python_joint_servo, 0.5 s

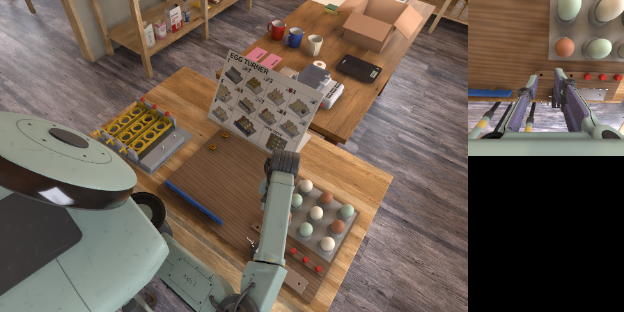R joints 91 105 -67 120 -64 101 24, 558 -167 125, 0 1 -100, 19 -98 -1, 29. Torso joints 618. Base. Camera 144 -388 985, 44 41 -80, 73 -68 4
arm.servo_j([1.586, 1.840, -1.167, 2.097, -1.121, 1.763, 0.423])
arm.gripper.move(0.029)
torso.move(0.618)
base.move(0.000, 0.000, 0.000)

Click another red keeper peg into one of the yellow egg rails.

arm.servo_j([1.725, 1.792, -1.284, 1.961, -1.252, 1.745, 0.111])
